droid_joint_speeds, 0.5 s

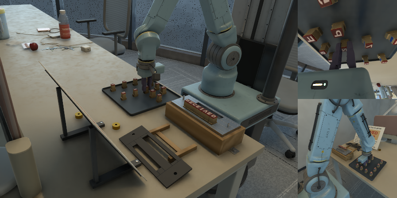R joints 13 22 1 131 -8 32 71, 417 -76 780, -1 0 -100, 100 -1 -1, 13. Torso joints 370. Camera 930 608 1211, -54 -69 -49, -80 59 5

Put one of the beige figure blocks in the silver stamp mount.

[-0.01, -0.13, -0.01, -0.05, -0.05, 0.21, -0.06, 0.90, 0.000]
